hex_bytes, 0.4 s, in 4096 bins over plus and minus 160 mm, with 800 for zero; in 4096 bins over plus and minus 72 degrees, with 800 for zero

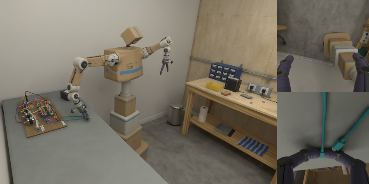R -376 813 1316, 42 90 13, -28 0 96, 7, tips 0 -13 129, 0 10 130. L 312 520 1864, 0 100 0, -60 0 -80, 126, tips 0 75 146, 0 -74 147. Base. Camera 814, 2 38 92, 100 -6 0

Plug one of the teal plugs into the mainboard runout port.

78A7F96AD7E0828838FFF800800800800800800800800800800800800000800800800800800800800800800
